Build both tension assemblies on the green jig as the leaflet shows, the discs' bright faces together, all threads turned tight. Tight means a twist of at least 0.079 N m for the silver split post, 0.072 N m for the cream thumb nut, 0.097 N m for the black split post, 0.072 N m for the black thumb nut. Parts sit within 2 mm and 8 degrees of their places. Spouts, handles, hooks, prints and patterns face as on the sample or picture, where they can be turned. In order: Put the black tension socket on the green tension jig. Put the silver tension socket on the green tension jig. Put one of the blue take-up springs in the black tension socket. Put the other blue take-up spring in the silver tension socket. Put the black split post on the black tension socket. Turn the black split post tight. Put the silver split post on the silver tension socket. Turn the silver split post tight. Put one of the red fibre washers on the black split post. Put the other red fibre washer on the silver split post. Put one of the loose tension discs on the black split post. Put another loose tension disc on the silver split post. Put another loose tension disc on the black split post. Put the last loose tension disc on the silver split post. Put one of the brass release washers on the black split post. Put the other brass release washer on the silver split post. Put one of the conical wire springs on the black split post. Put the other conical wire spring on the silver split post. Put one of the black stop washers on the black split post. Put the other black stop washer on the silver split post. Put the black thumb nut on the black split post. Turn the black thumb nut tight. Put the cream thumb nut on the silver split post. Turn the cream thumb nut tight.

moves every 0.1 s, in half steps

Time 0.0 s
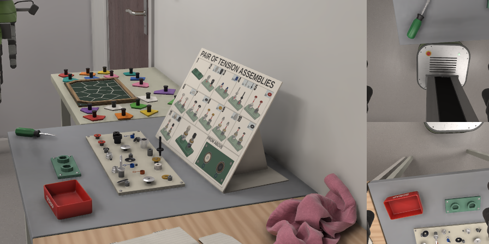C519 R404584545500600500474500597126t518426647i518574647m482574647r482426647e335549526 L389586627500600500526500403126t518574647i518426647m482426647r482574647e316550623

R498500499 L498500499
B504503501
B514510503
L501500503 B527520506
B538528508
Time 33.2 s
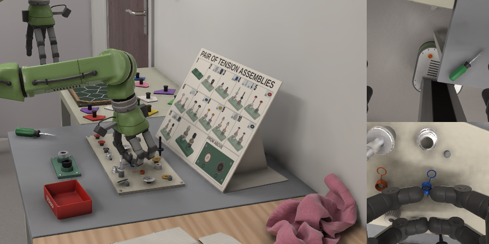C519 R478640586519597515437500578005t518489631i518510631m482507630r482493630e391580559 L402595668499600500549500413126t518574647i518426647m482426647r482574647e333558647

R496478500e497492501
R487474499e489496498
R474476496e477500495
R456478494500498500500
R438484490
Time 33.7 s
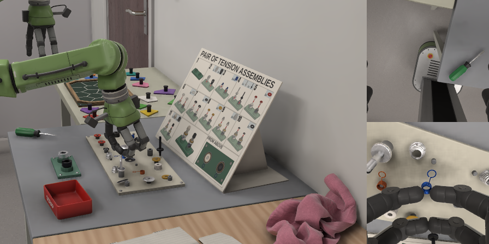C519 R471634585519597515437500577005t518489631i518510631m482507630r482493630e386579558 L402595669499600500549500413126t518574647i518426647m482426647r482574647e333557647

R418492488500498500500
R405498486500496500500
R401500486500496500500
R405498486500496500500
R418500488
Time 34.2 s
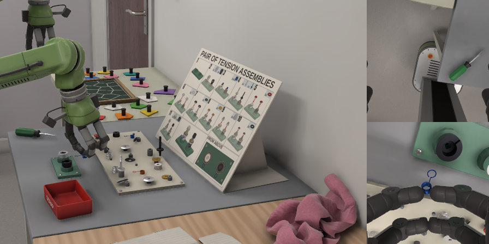C519 R447633581519597516434500576005t518489631i518510631m482507630r482493630e363582553 L402595668499600500549500413126t518574647i518426647m482426647r482574647e333557647

R436500489499496502500
R458500493
R474500496
R487502499
R496500500
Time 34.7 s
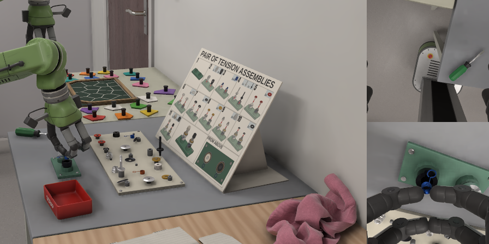C519 R439633580518597516433500575005t518489631i518510631m482507630r482493630e354581550 L402595669499600500549500413126t518574647i518426647m482426647r482574647e333557647

hold
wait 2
R498502499
R498504499t500502499m500499499r500501499
R498506499
R498504499i500496498
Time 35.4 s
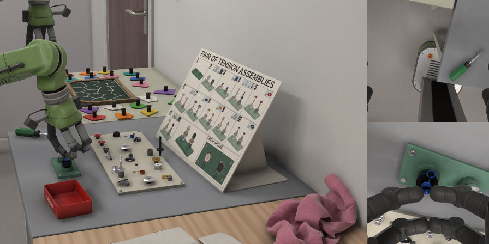C519 R439634580518597516433500575005t518489631i518510631m482507630r482493630e354581550 L402595668500600500549500413126t518574647i518426647m482426647r482574647e333557647

R497504501m500499500r500501500
R497504501t500502499i500497498m500500501r500500501
R498504499
R498504499
R498504499m500500499r500500499
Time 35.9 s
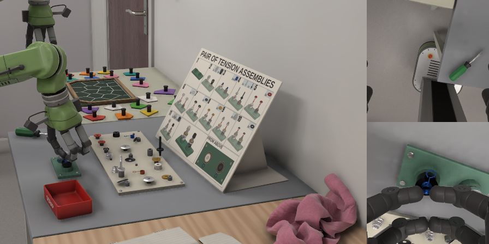C519 R439636580518597516433500575005t518489631i518510631m482507631r482493631e354581550 L402595669500600500549500413126t518574647i518426647m482426647r482574647e333557647

R498504499
hold
R500502500
hold
R497500501
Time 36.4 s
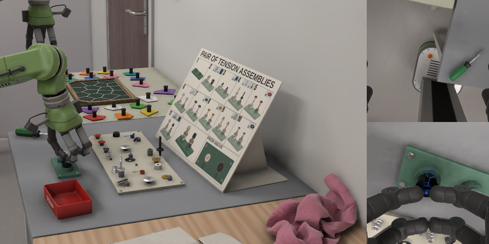C519 R439636580518597516433500575005t518489631i518510631m482508630r482492630e354581550 L402595669500600500549500413126t518574647i518426647m482426647r482574647e333557647

hold
hold
Ri500498499
Rt500501500i500499500
Rt500499500i500501500m500501500r500499500
Rt500498500m500502500r500498500
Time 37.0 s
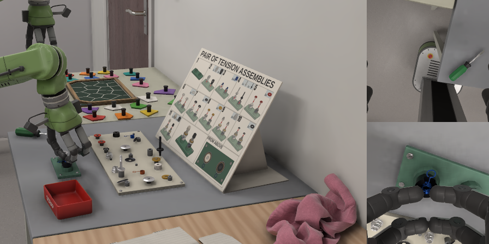C519 R439636580518597516433500575005t518489631i518510631m482508630r482492630e353581550 L402595669500600500549500413126t518574647i518426647m482426647r482574647e333557647

Rt500497500i500503500m500503500r500497500
Rt500497500i500503500m500503500r500497500
Rt500496500i500504500m500503500r500497500
Rt500496500
hold
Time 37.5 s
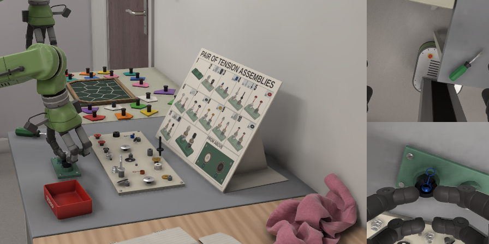C519 R439636580518597516433500575014t518484631i518514631m482512630r482488630e353581550 L402595669500600500549500413126t518574647i518426647m482426647r482574647e333557647

Rt500499500m500501500r500499500
Rt500501500
R500498500
R500496500
R498492499t500501500m500501500r500499500
R498490499t500501500
R498488499t500501500m500502501r500498501
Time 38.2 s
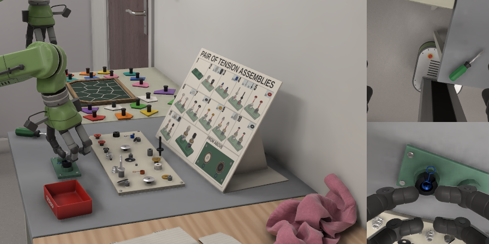C519 R439635580518597516433500575014t518484631i518515631m482513630r482487630e354581550 L402595669499600500549500413126t518574647i518426647m482426647r482574647e333557647

R498490499t500501500
R498494499
hold
hold
R503498507
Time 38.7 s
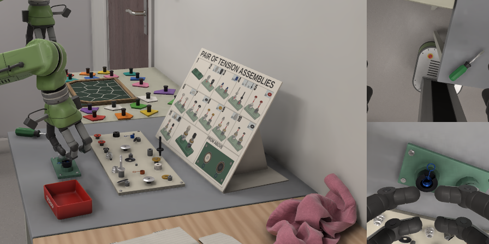C519 R439634580518597516433500575013t518485631i518515631m482514631r482486631e354581550 L402595668500600500549500413126t518574647i518426647m482426647r482574647e333557647

R509498515499504502500
R517498529500510504500
R526500542499514506500
R535500557499518509500
R543498568499522509500
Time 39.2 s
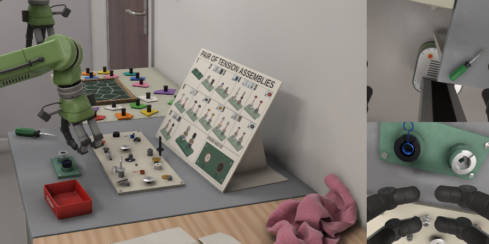C519 R446634590514598513443498582013t518485631i518515631m482514631r482486631e364582553 L402595668500600500549500413126t518574647i518426647m482426647r482574647e333557647

R549498577496526510500
R551498581496528510500
R551496581496528510500
R551496581496528510500
R551496581496528510500
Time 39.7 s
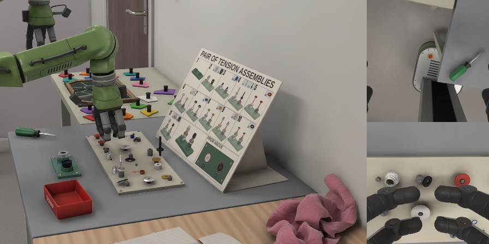C519 R460634612507600506465497594013t518485631i518515631m482514631r482486631e386578567 L402595669500600500549500413126t518574647i518426647m482426647r482574647e333557647

R551498581498528508500
R548502579498526508500
R547506573496524507500
R540512562497522505500
R532520548498518503500
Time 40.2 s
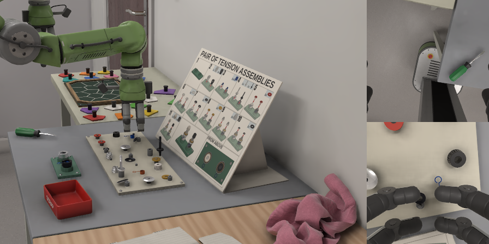C519 R471636629501600501486499599013t518485631i518515631m482514631r482486631e407567584 L402595669500600500549500413126t518574647i518426647m482426647r482574647e333557647

R521520531499512502500
R512512519500506500500
R503506507
hold
hold
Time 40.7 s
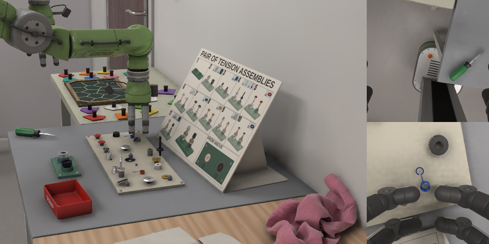C519 R474639634500600500491500600013t518485631i518515631m482514631r482486631e413561589 L402595669500600500549500413126t518574647i518426647m482426647r482574647e332557647

hold
R500500496
R500502496
R500506496
R499508497
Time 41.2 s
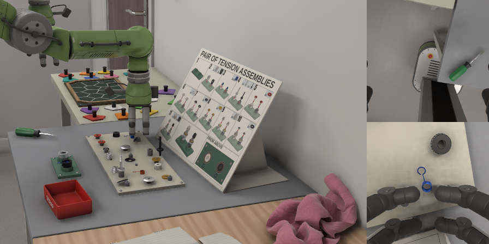C519 R474640634500600500491500600013t518485631i518515631m482514631r482486631e413561589 L402595669499600500549500413126t518574647i518426647m482426647r482574647e333557647

R498510499
R498508499
R497506498
R499504497
hold
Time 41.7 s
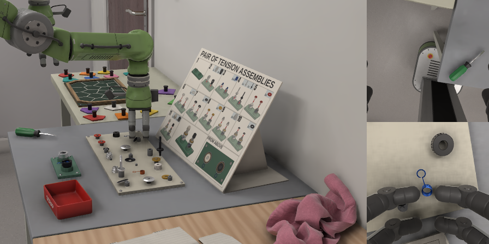C519 R474642634500600500491500600013t518485631i518515631m482514631r482486631e413561589 L402595669500600500549500413126t518574647i518426647m482426647r482574647e333557647

R498498499
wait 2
Rt500503500i500497500m500497500r500503500
Rt500506500i500494500m500495500r500505500
Rm500495500r500505500
R499496497t500504500i500494500m500494500r500506500
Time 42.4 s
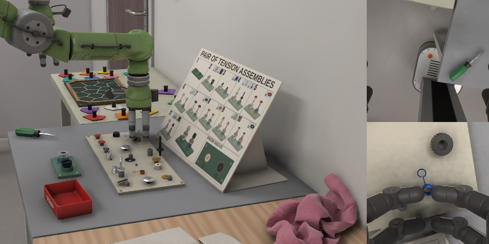C519 R474642634500600500491500600006t518490631i518511631m482511631r482489631e413561589 L402595669500600500549500413126t518574647i518426647m482426647r482574647e333557647

Rt500499499i500499499m500494499r500505499
Rt500500498i500498498m500499499r500501499
Rt500502498i500495497m500498498r500502498
Ri500496498
Rt500503499
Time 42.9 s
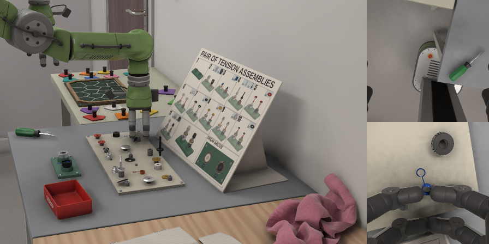C519 R474642634500600500491500600005t518489631i518510631m482507630r482493630e413561589 L402595669499600500549500413126t518574647i518426647m482426647r482574647e333557647

hold
hold
R497496498
R494490494
R486484484
R476478474500498500500
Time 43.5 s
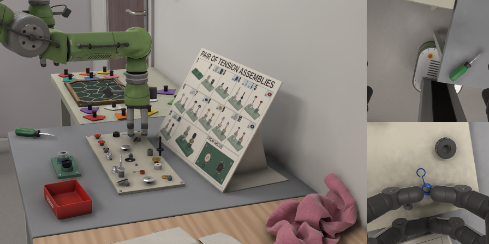C519 R473640632500600500491500600005t518489631i518510631m482507630r482493630e411563588 L402595669499600500549500413126t518574647i518426647m482426647r482574647e333557647

R461474457
R447474442500496500500
R432482428499494502500
R424488418499492502500
R421496414499492502500
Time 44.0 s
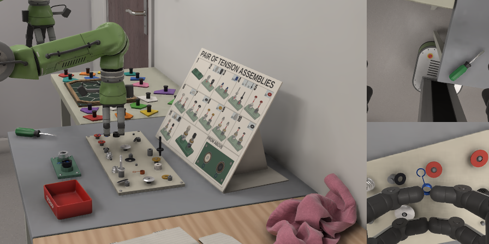C519 R457635615501600501486499599005t518489631i518510631m482507630r482493630e394575574 L402595669499600500549500413126t518574647i518426647m482426647r482574647e333557647

R421500414499494502500
R422502417499494502500
R427502420499494502500
R437502431499494502500
R450502444497494501500
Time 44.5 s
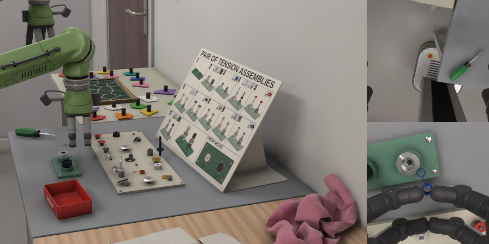C519 R439635595500600501481499598005t518489631i518510631m482507630r482493630e373581559 L402595668499600500549500413126t518574647i518426647m482426647r482574647e333557647

R463502461
R477500476
R488500488
hold
hold
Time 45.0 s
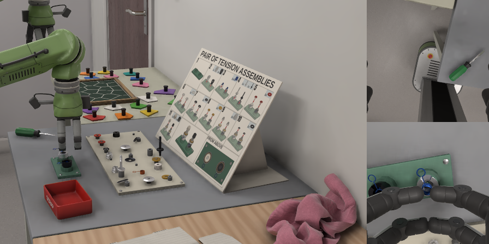C519 R435635591500600500480500598005t518489631i518510631m482507630r482493630e367581555 L402595669499600500549500413126t518574647i518426647m482426647r482574647e333557647

hold
R499502502500498500500
R499504502i500497499m500499500r500501500
R499504502500498500500t500502499
Rm500500499
R498502499i500497499m500500499r500500499
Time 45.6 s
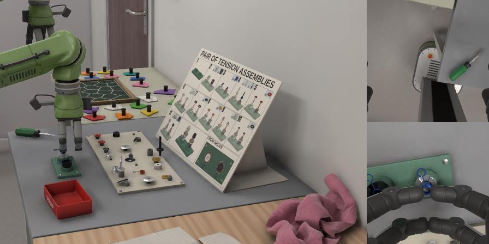C519 R435636591500600500479500598005t518489631i518510632m482507630r482493630e367581555 L402595669499600500549500413126t518574647i518426647m482426647r482574647e333557647

R498504499
R498506499t500501499
R498504499i500498498m500500501r500500501
R498504499
hold
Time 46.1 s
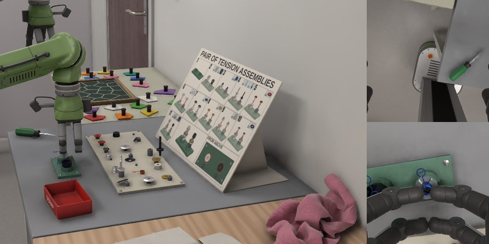C519 R435637591500600500479500598005t518489631i518510631m482508630r482492630e367581555 L402595669499600500549500413126t518574647i518426647m482426647r482574647e333557647

R500502500i500498499
hold
R498500499
hold
hold
hold
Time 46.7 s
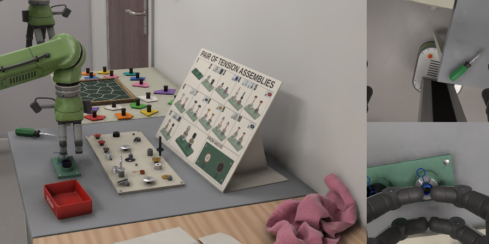C519 R435638591500600500479500598005t518489631i518510631m482508631r482492631e367581555 L402595669499600500549500413126t518574647i518426647m482426647r482574647e333557647

Rt500501500i500499500
Rt500500501i500499500
Rt500499500i500501500m500501500r500499500
Rt500498500i500502500m500502500r500498500
Rt500496499i500504500m500506500r500494500
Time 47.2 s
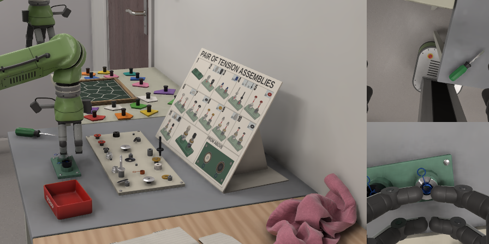C519 R435638591500600500479500598007t518488631i518511631m482508631r482492631e367581555 L402595669499600500549500413126t518574647i518426647m482426647r482574647e333557647

Rm500506500r500494500
Ri500503499
hold
Rt500501500
hold
R498496499
R498490499
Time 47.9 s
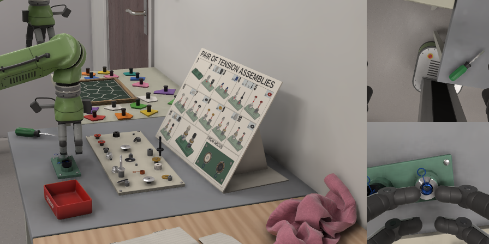C519 R435637591500600500479500598013t518486631i518515630m482514631r482486631e367581555 L402595669499600500549500413126t518574647i518426647m482426647r482574647e333557647

R498488499
R498488499
R498492499
hold
R497498501
hold
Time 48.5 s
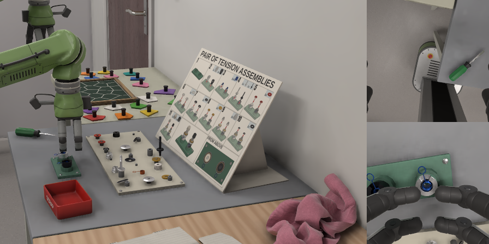C519 R435635591500600500479500598013t518486631i518515630m482514631r482486631e367581555 L402595669499600500549500413126t518574647i518426647m482426647r482574647e333557647

hold
R503492499500494500500t500497500i500503500m500503500r500497500
R509484501500486500500
R518472504502476501500t500497500r500497500
R526466507502464501500
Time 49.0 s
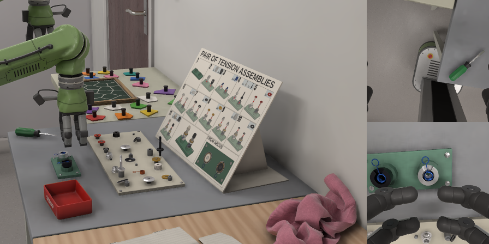C519 R437632592500600500469500595018t518483631i518517630m482517631r482483631e370580556 L402595669500600500549500413126t518574647i518426647m482426647r482574647e333557647

R537470509502450501500
R543482510502440501500
R547492512502434501500
R548496513503432499500
R549498511503432499500
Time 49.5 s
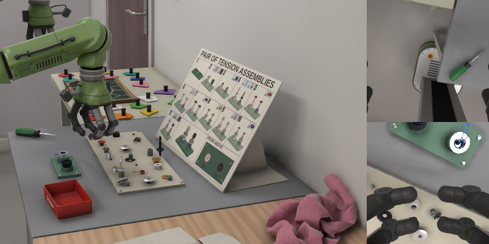C519 R449628595498600501425497566019t518483631i518518630m482517631r482482631e381576561 L402595669500600500549500413126t518574647i518426647m482426647r482574647e333557647

R549498511503432499500
R549498511503432499500
R548498513503432499500
R549498511504432498500
R549498511504432498500
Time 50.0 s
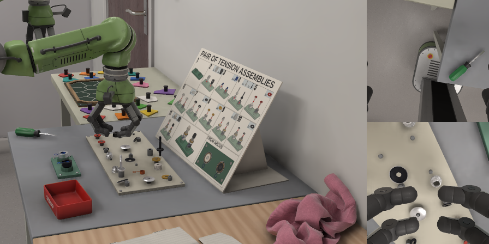C519 R464628598496600502400496504019t518483631i518518630m482517631r482482631e394571566 L402595669500600500549500413126t518574647i518426647m482426647r482574647e333557647

R549498511504432498500
R548498513504432498500
R550498514506432499500
R549498511506432499500
R549496511506432499500
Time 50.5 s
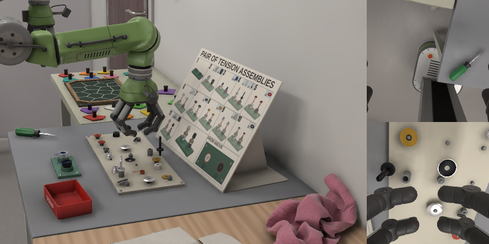C519 R477628602495600503416497445019t518483631i518518630m482517631r482482631e407564571 L402595669500600500549500413126t518574647i518426647m482426647r482574647e333557647

R545496511504436498500
R539496510504446498500
R531498507504456498500
R521498504504470498500
R512498503501482498500
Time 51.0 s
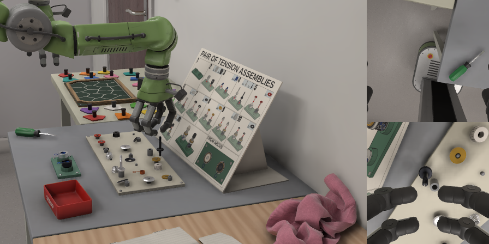C519 R486628604494600504445500416019t518483631i518518630m482517631r482482631e417557574 L402595669500600500549500413126t518574647i518426647m482426647r482574647e333557647

R504498500501492498500
hold
hold
hold
R497500498
R497502498
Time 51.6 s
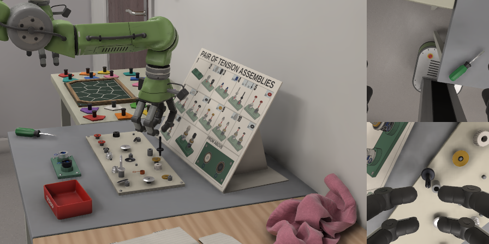C519 R486628604494600504447500415019t518483631i518518630m482517631r482482631e418556574 L402595669499600500549500413126t518574647i518426647m482426647r482574647e333557647

R498506499
R498510499
R498514499
R498518499
R498522499
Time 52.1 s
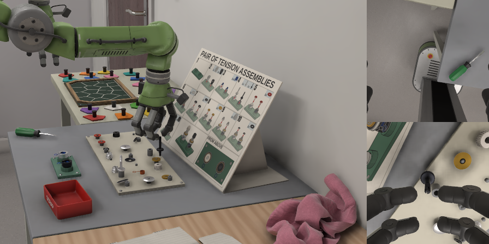C519 R486631604494600504447500415019t518483631i518518630m482517631r482482631e418557574 L402595669500600500549500413126t518574647i518426647m482426647r482574647e333557647

R497526498
R498522499
R498518499
R497516501
R497512501
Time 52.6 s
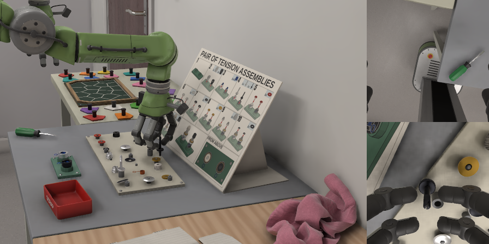C519 R486637604494600504447500415019t518483631i518518630m482517631r482482631e419558574 L402595669500600500549500413126t518574647i518426647m482426647r482574647e333557647

R498508499
hold
hold
R498500499
hold
